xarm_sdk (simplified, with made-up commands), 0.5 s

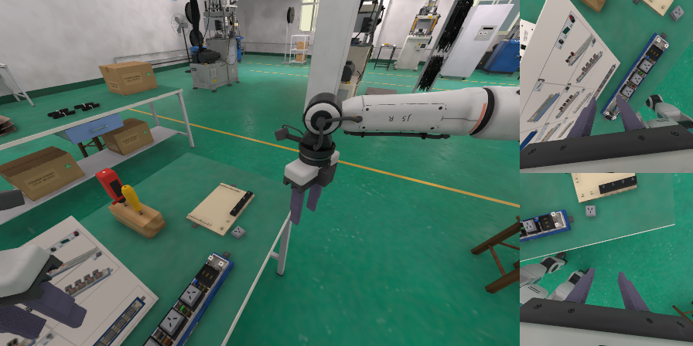R 447 -210 1008, -1 0 -100, 45 -89 0, 56. L 326 274 1014, 0 -1 -100, -1 -100 1, 48. Base. Camera 154 -21 1391, 77 -19 -61, -24 -97 0
right.set_servo_cartesian([446.8, -209.5, 1008.4, -180.0, 0.4, 27.0])
right.set_gripper_position(370)
left.set_servo_cartesian([325.5, 274.1, 1014.4, 179.6, -0.2, -0.3])
left.set_gripper_position(317)
base.move(0.0, 0.0, 0.0)

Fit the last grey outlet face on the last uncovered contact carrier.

right.set_servo_cartesian([499.6, -139.0, 953.6, -180.0, -0.1, -7.4])
left.set_servo_cartesian([347.5, 331.9, 1096.3, 180.1, 0.0, 26.4])
